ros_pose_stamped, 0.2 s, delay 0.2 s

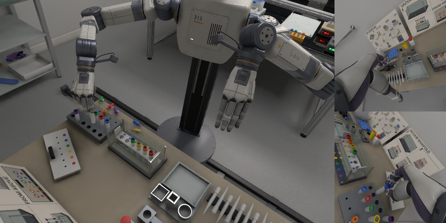R 590 -298 955, 13 6 -99, 91 40 14, 7, tips 15 36 124, 24 59 125, 6 57 125, -10 42 57, -22 42 51. L 565 174 1131, 0 0 -100, -100 0 0, 96, tips 15 12 123, 21 -106 124, 4 -106 125, -13 -107 122, -28 -104 102. Camera 1085 157 1593, -68 -20 -71, -37 92 9
right_pose: {position: {x: 0.5895, y: -0.2985, z: 0.9554}, orientation: {x: 0.544, y: 0.836, z: 0.059, w: 0.037}}
right_gripper: {position: 0.0070}
right_thumb: {thumb_x: 0.0149, thumb_y: 0.0361, thumb_z: 0.1239}
right_index: {index_x: 0.0240, index_y: 0.0590, index_z: 0.1252}
right_middle: {middle_x: 0.0062, middle_y: 0.0571, middle_z: 0.1249}
right_ring: {ring_x: -0.0103, ring_y: 0.0418, ring_z: 0.0567}
right_little: {little_x: -0.0218, little_y: 0.0415, little_z: 0.0513}
left_pose: {position: {x: 0.5648, y: 0.1740, z: 1.1308}, orientation: {x: -0.707, y: 0.707, z: -0.001, w: 0.000}}
left_gripper: {position: 0.0960}
left_thumb: {thumb_x: 0.0151, thumb_y: 0.0120, thumb_z: 0.1231}
left_index: {index_x: 0.0211, index_y: -0.1057, index_z: 0.1242}
left_middle: {middle_x: 0.0040, middle_y: -0.1062, middle_z: 0.1253}
left_ring: {ring_x: -0.0125, ring_y: -0.1069, ring_z: 0.1215}
left_little: {little_x: -0.0281, little_y: -0.1044, little_z: 0.1022}

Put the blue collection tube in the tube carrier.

right_pose: {position: {x: 0.5955, y: -0.2087, z: 0.9985}, orientation: {x: 0.545, y: 0.836, z: 0.059, w: 0.036}}
right_gripper: {position: 0.0000}
right_thumb: {thumb_x: 0.0160, thumb_y: 0.0477, thumb_z: 0.1200}
right_index: {index_x: 0.0227, index_y: 0.0520, index_z: 0.1230}
right_middle: {middle_x: 0.0061, middle_y: 0.0529, middle_z: 0.1230}
right_ring: {ring_x: -0.0105, ring_y: 0.0418, ring_z: 0.0567}
right_little: {little_x: -0.0216, little_y: 0.0421, little_z: 0.0505}
left_pose: {position: {x: 0.5652, y: 0.1742, z: 1.1309}, orientation: {x: -0.707, y: 0.707, z: -0.001, w: 0.000}}
